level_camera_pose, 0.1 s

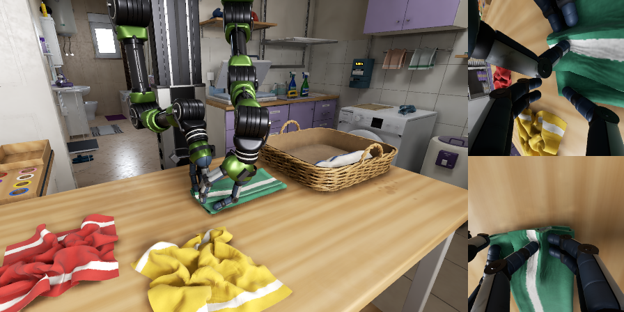R -95 357 639, 1 100 -1, -50 2 87, 15, tips 0 -20 146, 12 11 147, -12 11 147. L -67 340 557, -70 70 -15, 67 71 23, 32, tips 0 35 145, 12 -15 147, -12 -14 147. Base. Camera 1263, 0 36 93, 100 0 0
R476589410501600499450502587015t500500500i500500500m500500500 L483585389430570485567571523032t500500500i500500500m500500500 B500500500

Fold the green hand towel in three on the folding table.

R476590410501600499450501587003t500519497 L483585389430570485566571523035t500502500
